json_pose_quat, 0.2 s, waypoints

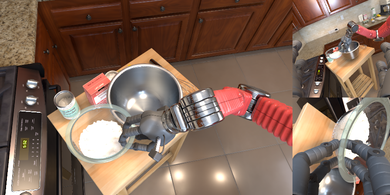R 433 -460 1151, 65 -13 -75, 66 -39 64, 0, tips 19 -8 144, 18 6 146, -18 7 146, -18 -11 147. L 408 50 1425, -11 -99 -7, -92 13 -37, 126, tips 18 74 147, 18 -74 147, -18 -74 147, -18 74 147. Camera 440 -246 1738, -12 -49 -87, -98 20 2
{"right": {"position": [0.433, -0.460, 1.151], "rotation": [0.246, 0.793, 0.495, 0.258], "gripper": 0.000, "thumb": [0.019, -0.008, 0.144], "index": [0.018, 0.006, 0.146], "middle": [-0.018, 0.007, 0.146], "ring": [-0.018, -0.011, 0.147]}, "left": {"position": [0.408, 0.050, 1.425], "rotation": [0.416, 0.376, -0.627, 0.541], "gripper": 0.126, "thumb": [0.018, 0.074, 0.147], "index": [0.018, -0.074, 0.147], "middle": [-0.018, -0.074, 0.147], "ring": [-0.018, 0.074, 0.147]}}

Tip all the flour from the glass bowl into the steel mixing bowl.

{"right": {"position": [0.397, -0.476, 1.174], "rotation": [0.204, 0.817, 0.442, 0.309], "thumb": [0.019, 0.015, 0.130], "index": [0.018, -0.034, 0.113], "middle": [-0.018, -0.034, 0.113], "ring": [-0.018, 0.035, 0.112]}, "left": {"position": [0.408, 0.051, 1.425], "rotation": [0.415, 0.376, -0.627, 0.541]}}
